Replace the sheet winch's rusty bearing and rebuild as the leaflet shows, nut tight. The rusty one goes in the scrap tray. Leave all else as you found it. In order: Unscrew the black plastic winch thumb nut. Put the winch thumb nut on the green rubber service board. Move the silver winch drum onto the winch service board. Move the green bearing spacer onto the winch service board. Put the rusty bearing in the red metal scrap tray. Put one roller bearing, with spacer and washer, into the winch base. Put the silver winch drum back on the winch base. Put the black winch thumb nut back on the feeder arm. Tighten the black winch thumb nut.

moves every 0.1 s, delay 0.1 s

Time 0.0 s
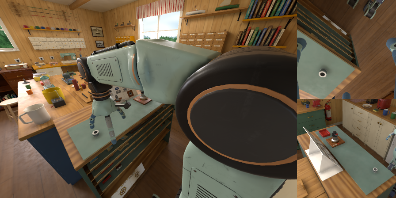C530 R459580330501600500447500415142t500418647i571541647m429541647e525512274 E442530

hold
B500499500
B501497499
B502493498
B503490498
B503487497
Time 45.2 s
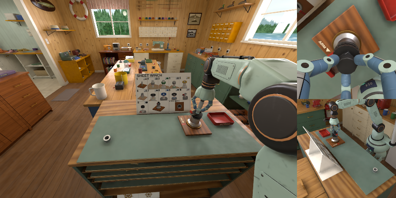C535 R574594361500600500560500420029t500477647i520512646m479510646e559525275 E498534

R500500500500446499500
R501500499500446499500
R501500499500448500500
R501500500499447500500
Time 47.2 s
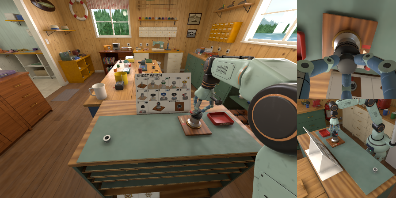C535 R574594361500600500401500511029t500478646i521512646m480512646e559525275 E498534

R500501500500489500500
hold
hold
R500499500
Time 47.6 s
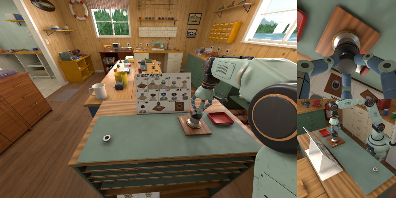C535 R574594361500600500400500492029t500478646i521512646m480512646e559525276 E498534

R500498499
R500497499
R500497500
hold
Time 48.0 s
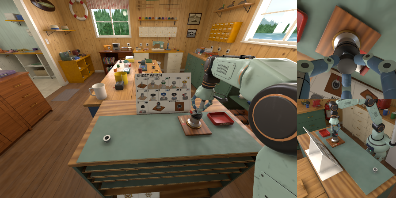C535 R574593361500600500400500493029t500478646i521512646m480512646e559525275 E498534

hold
hold
R500495500
R499490499
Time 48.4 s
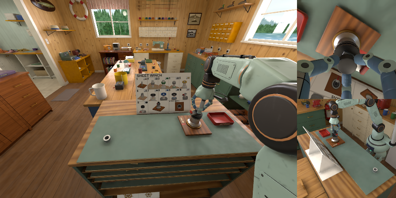C535 R574592361500600500400500493029t500478646i521511646m480512646e559525275 E498534

R496485498
R492482495
R481485489
R470492483
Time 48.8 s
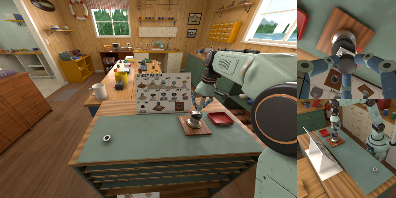C535 R568586358500600500400500493029t500478646i521511646m480512646e557523272 E498534

R463503479
R461515478
R464527480i483489490m516490492
R468534482
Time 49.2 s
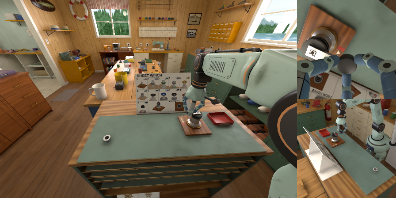C535 R552594349501600500400501493029t500478646i521511646m480511646e553518263 E498534

R470535483
R473533484
R478528487
R482523490
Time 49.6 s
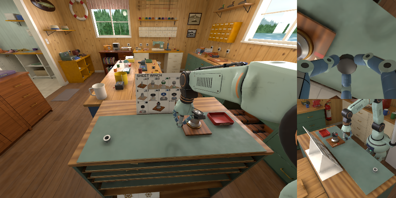C535 R541607342501600500400501493029t500478646i521511646m480511646e551517260 E498534

R488515493
R493509496
R496504498
hold
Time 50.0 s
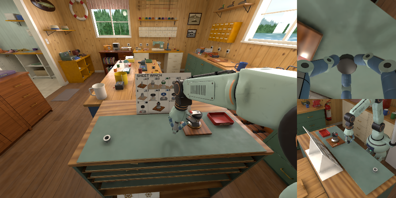C535 R538611341500600500400500492029t500478646i521511646m480511646e551517260 E498534

hold
hold
R501507500
R500515501
R500521501
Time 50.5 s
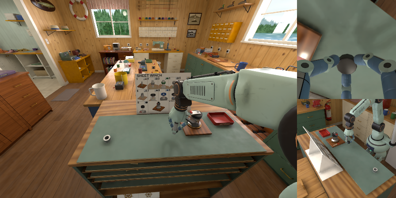C535 R538613341500600500400500493029t500478646i521511646m480511646e551517261 E498534

R500524500
R500520500
R500514500
R500510500
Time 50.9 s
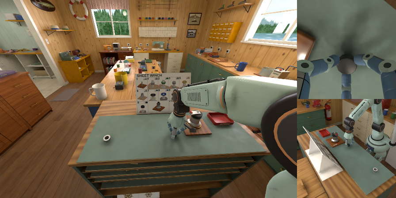C535 R538623341500600500400500493029t500478646i521511646m480511646e550519265 E498534

R500507500
R500504500
hold
hold
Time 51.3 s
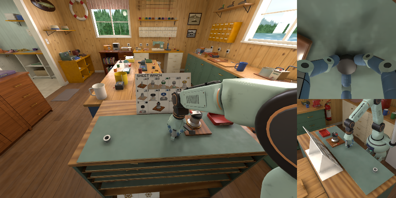C535 R538624341500600500400500493032t500476646i521512646m479512646e550519265 E498534

Rt500507497i491494496m508495496
Rt500499500i499500500m501500500
Rt500498500i502501500m498501500
Rt500496500i503502500m497502500
Rt500493500i506503500m495503500
R500501500t500492500i506503500m495503500
Rt500492500i503502500
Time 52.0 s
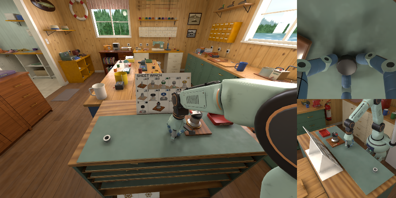C535 R538624341500600500400500493042t500471646i526515646m475514646e550519265 E498534

Ri501501501
R500497501t500496501
R500490501t500503499i495498499m505498499
R502481501t500513497i486492495m515492495
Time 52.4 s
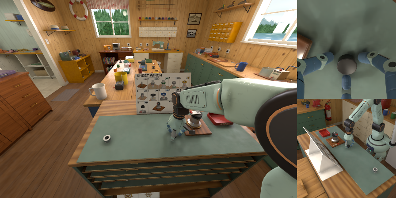C535 R538623341500600500400500493046t500466646i527515646m474515646e550519265 E498534

R505472502t500521493i477487489m523487489
R511465505t500514495i484491492m516490492
R517459510t500496501i503502501m496502501
R522456513t500477505i524514508m475514508
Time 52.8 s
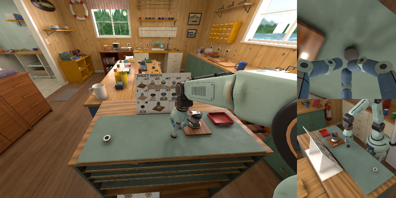C535 R543608343500600500400500493008t500483641i509505639m492504638e552517261 E498534

R524456513t500473505i529517508m470518508
R527458514
R530462517
R534471520
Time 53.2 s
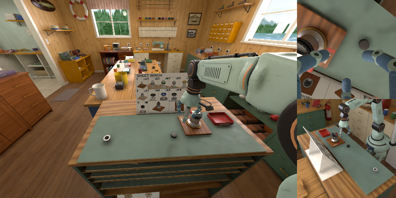C535 R556588351500600500400500493070t500456646i537522647m463522646e554518263 E498534

R538484522
R538494522
R532500518
R524501513
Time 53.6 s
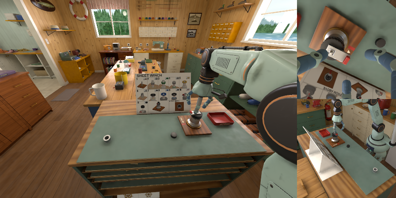C535 R569585359499600500400499493071t500456646i538522647m462522646e558523272 E498534

R515501508
R508501505
hold
R501501500
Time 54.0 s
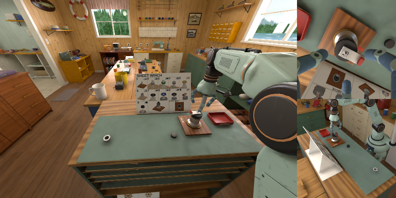C535 R574586361500600500400500493071t500456646i538522647m462522646e559524275 E498534

hold
R500500500
R500504501
R500511500500501500500
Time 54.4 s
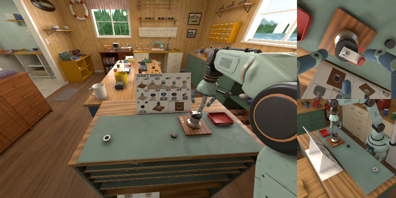C535 R574587361500600500400500493071t500456646i538522647m462522646e559524275 E498534

R500520500
R500527501
R500533501
R500534500
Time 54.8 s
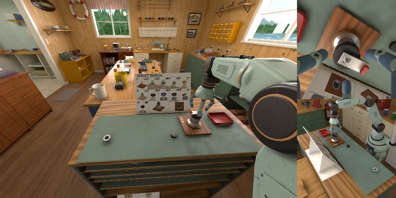C535 R574598361500600500400500494071t500456646i538522647m462522646e559525276 E498534

R500529500
R500521500
R500516500
R500512500
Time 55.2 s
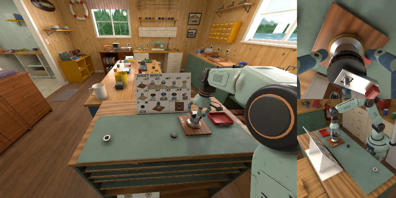C535 R574609361500600500400500493071t500456646i538522647m462522646e559526278 E498534

R500508500
hold
R500501500
Rt500506500i495497500m505497500
